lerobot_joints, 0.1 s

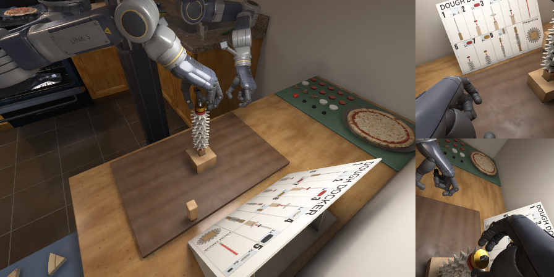R joints 28 93 -76 84 95 -68 -6, 520 -9 282, 0 -1 -100, 47 88 -1, 35, tips 15 22 124, 24 72 125, 6 72 125, -10 41 65, -22 40 59. L joints 79 80 -100 120 63 -44 56, 440 192 159, 0 -41 -91, -100 0 0, 30, tips 16 -16 107, 16 -78 108, 6 -44 74, -10 -40 66, -22 -39 59. Torso joints 586. Base. Camera 878 -225 584, -57 39 -72, 55 84 2
{"right_j1.pos": 28.4, "right_j2.pos": 93.1, "right_j3.pos": -76.0, "right_j4.pos": 84.4, "right_j5.pos": 95.4, "right_j6.pos": -67.7, "right_j7.pos": -5.8, "right_grip.pos": 36, "right_thumb_x.pos": 14.7, "right_thumb_y.pos": 21.8, "right_thumb_z.pos": 124.5, "right_index_x.pos": 23.6, "right_index_y.pos": 71.7, "right_index_z.pos": 125.3, "right_middle_x.pos": 6.1, "right_middle_y.pos": 71.6, "right_middle_z.pos": 125.2, "right_ring_x.pos": -9.5, "right_ring_y.pos": 40.6, "right_ring_z.pos": 65.1, "right_little_x.pos": -21.9, "right_little_y.pos": 39.7, "right_little_z.pos": 59.0, "left_j1.pos": 79.5, "left_j2.pos": 80.3, "left_j3.pos": -100.5, "left_j4.pos": 120.2, "left_j5.pos": 63.1, "left_j6.pos": -44.4, "left_j7.pos": 56.1, "left_grip.pos": 31, "left_thumb_x.pos": 16.1, "left_thumb_y.pos": -16.2, "left_thumb_z.pos": 107.0, "left_index_x.pos": 16.2, "left_index_y.pos": -77.8, "left_index_z.pos": 107.6, "left_middle_x.pos": 6.0, "left_middle_y.pos": -43.6, "left_middle_z.pos": 74.2, "left_ring_x.pos": -9.7, "left_ring_y.pos": -40.5, "left_ring_z.pos": 66.0, "left_little_x.pos": -21.6, "left_little_y.pos": -39.4, "left_little_z.pos": 59.2, "t1.pos": 585.6, "forward.pos": 0.0, "left.pos": 0.0, "turn_left.pos": 0.0}

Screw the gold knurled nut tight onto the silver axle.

{"right_j1.pos": 23.7, "right_j2.pos": 90.3, "right_j3.pos": -72.1, "right_j4.pos": 72.2, "right_j5.pos": 106.8, "right_j6.pos": -77.6, "right_j7.pos": -36.9, "right_grip.pos": 36, "right_thumb_x.pos": 14.9, "right_thumb_y.pos": 21.5, "right_thumb_z.pos": 124.4, "right_index_x.pos": 23.5, "right_index_y.pos": 72.5, "right_index_z.pos": 125.7, "right_middle_x.pos": 6.1, "right_middle_y.pos": 72.1, "right_middle_z.pos": 125.2, "right_ring_x.pos": -9.5, "right_ring_y.pos": 40.6, "right_ring_z.pos": 66.4, "right_little_x.pos": -20.9, "right_little_y.pos": 38.7, "right_little_z.pos": 59.8, "left_j1.pos": 79.5, "left_j2.pos": 80.6, "left_j3.pos": -100.1, "left_j4.pos": 120.3, "left_j5.pos": 63.6, "left_j6.pos": -44.6, "left_j7.pos": 56.0, "left_grip.pos": 31, "left_thumb_x.pos": 15.7, "left_thumb_y.pos": -16.1, "left_thumb_z.pos": 106.9, "left_index_x.pos": 15.8, "left_index_y.pos": -78.1, "left_index_z.pos": 107.7, "left_middle_x.pos": 6.0, "left_middle_y.pos": -43.7, "left_middle_z.pos": 73.4, "left_ring_x.pos": -9.8, "left_ring_y.pos": -40.5, "left_ring_z.pos": 65.4, "left_little_x.pos": -21.5, "left_little_y.pos": -39.3, "left_little_z.pos": 59.3, "t1.pos": 583.2, "forward.pos": 0.0, "left.pos": 0.0, "turn_left.pos": 0.0}
